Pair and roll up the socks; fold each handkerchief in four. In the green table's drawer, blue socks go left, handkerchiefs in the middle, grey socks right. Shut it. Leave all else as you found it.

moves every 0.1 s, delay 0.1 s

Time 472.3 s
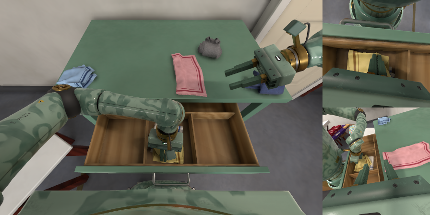C560 R551572316413550501501500600043e634541252 L501626266493589456401500516002e433572296 E500560

R500500500500500501500 L499475507500501500500
L498473507501501500500e499482508
R499499499500500502500 L498469508502502500500
R498499499500500503500 L498467509502502499500
R498499499500500503500 L499466509502502499500
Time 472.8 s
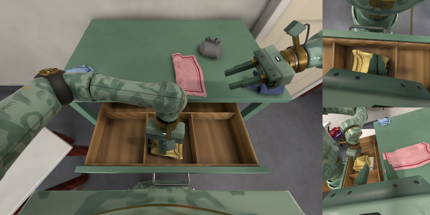C560 R551572316412547501501500600043e634541251 L500611271492591458402500518002e432560301 E500560

R498499499500500503500 L499465509503502500500
R497499499 L498465510504503500500e501472507
R497500500500500502500 L498466511504504499500
R496500500500500503500 L497466514506507497500
R495500499 L496465516509509496500
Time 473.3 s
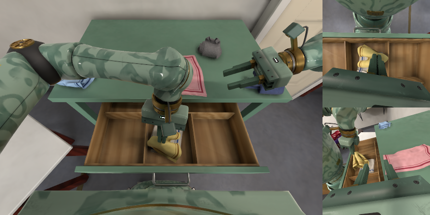C560 R550572316410543501501500600043e634542252 L500594276492593465403501524002e432547304 E500560

R494499499500500502500 L495465517511510496500
R493499499500500502500 L494464519511510496500e494472500
R492500500500500502500 L493465520511510496500e492476498
R490500499500500502500 L492466521511510496500
R490500499500500502500 L492467521510510496500
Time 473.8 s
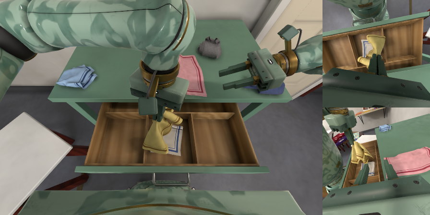C560 R545572316408540500501500600043e633543253 L496573288496599487410502543002e427529304 E500560

R491500499500500502500 L493469521510510496500
R491500500500500503500 L494471521510510495500
R491500500 L493472520510510494500e487496497
R490500500500500502500 L493473520510510493500e485500497
R490499500500500503500e498500505 L493475520509510492500
